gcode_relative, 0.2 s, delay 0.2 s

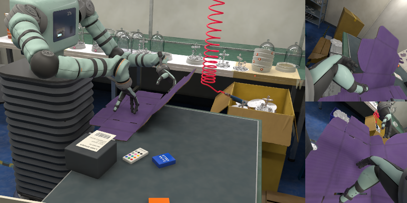R 444 -153 859, -16 -28 -95, 49 81 -32, 81, tips 13 -11 103, 18 89 104, 4 89 105. L 556 56 908, -10 -95 -28, -94 0 34, 51, tips 13 -6 105, 18 -72 105, 2 -67 105. Base. Camera 899 -1275 1416, -26 88 -39, 95 30 4

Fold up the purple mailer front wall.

T1 G91 G1 X0.2 Y0.3 Z-0.1
T2 G91 G1 X-31.9 Y8.9 Z10.6 A1.9 B-7.4 C-2.9 S69.1
T2 M100 (thumb) 0.0 3.5 0.0
T2 M100 (index) 0.0 -3.6 0.0
T2 M100 (middle) -0.2 -4.0 0.5
